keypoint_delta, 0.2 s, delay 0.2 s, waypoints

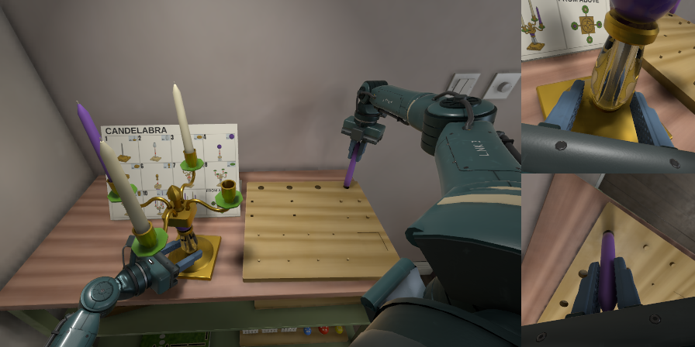R 311 414 639, 0 100 0, 73 0 -69, 16. L -187 523 361, 57 33 75, 79 0 -61, 54. Base. Head -35 37. Camera 567, 0 61 80, 100 0 0

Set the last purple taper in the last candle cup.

R500496500512499489489499511 L499503500497505500504506495 B500500500 E503501
